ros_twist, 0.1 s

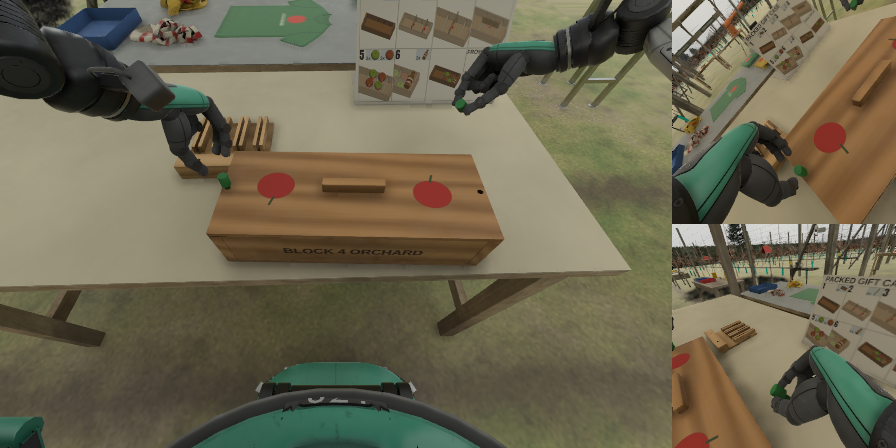R 586 -238 180, -29 59 -76, 88 47 3, 6, tips 15 31 125, 16 59 126, 6 45 64, -10 42 58, -22 41 52. L 444 196 175, -1 0 -100, -94 35 0, 31, tips 15 -24 124, 24 -70 125, 7 -69 125, -10 -40 66, -21 -39 59. Base. Head 0 49. Camera 135 0 453, 55 0 -83, 0 -100 0

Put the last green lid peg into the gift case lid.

right_twist: {linear: {x: -0.087, y: -0.037, z: 0.008}, angular: {x: 0.47, y: 0.20, z: -0.29}}
right_gripper: {position: 0.000}
right_thumb: {thumb_x: 0.000, thumb_y: 0.000, thumb_z: 0.000}
right_index: {index_x: 0.000, index_y: 0.000, index_z: 0.000}
right_middle: {middle_x: 0.000, middle_y: 0.000, middle_z: 0.000}
right_ring: {ring_x: 0.000, ring_y: 0.000, ring_z: 0.000}
right_little: {little_x: 0.000, little_y: 0.000, little_z: 0.000}
left_twist: {linear: {x: 0.000, y: 0.000, z: 0.000}, angular: {x: 0.00, y: 0.00, z: 0.00}}
left_gripper: {position: 0.031}
left_thumb: {thumb_x: 0.000, thumb_y: 0.000, thumb_z: 0.000}
left_index: {index_x: 0.000, index_y: 0.000, index_z: 0.000}
left_middle: {middle_x: 0.000, middle_y: 0.000, middle_z: 0.000}
left_ring: {ring_x: 0.000, ring_y: 0.000, ring_z: 0.000}
left_little: {little_x: 0.000, little_y: 0.000, little_z: 0.000}
cmd_vel: {linear: {x: 0.000, y: 0.000}, angular: {z: 0.00}}
head: {pan: 0.00, tilt: 0.00}
